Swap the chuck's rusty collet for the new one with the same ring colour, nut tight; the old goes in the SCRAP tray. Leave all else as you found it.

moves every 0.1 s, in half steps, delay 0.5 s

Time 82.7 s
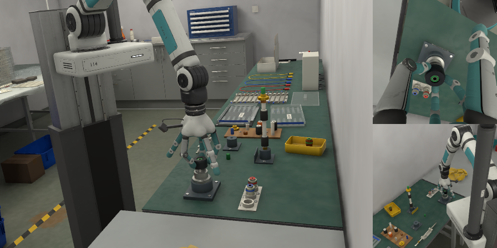C518 R496617506500600500581500559038t500473646i602467639m516522646r485522646l399467639e457469547

R496496501500606498500l504501502
R498498500500606498500l504501502
R498498500500604500500
R498496500500604500500
R498498502500604500500
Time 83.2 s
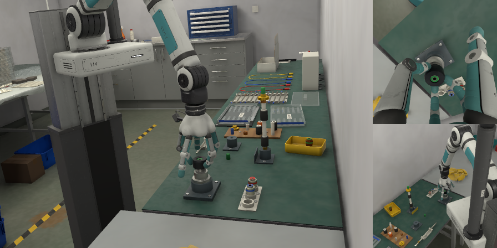C518 R496617506499600500593501465038t500473646i600468640m515522646r484522646l406470643e457469547

R498498502500604500500
R498498500500604500500
R498498500500606500500
R498498500500606498500
R498498502500604498500
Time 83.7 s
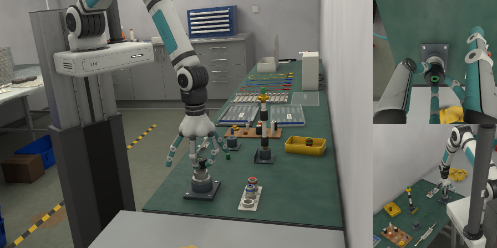C518 R496617506500600500521500402038t500473646i600468640m515522646r484522647l411471645e457469547

R498496502500604500500
R498498500500604500500
R498498500500604500500
R498496500500606500500
R498498500500606500500
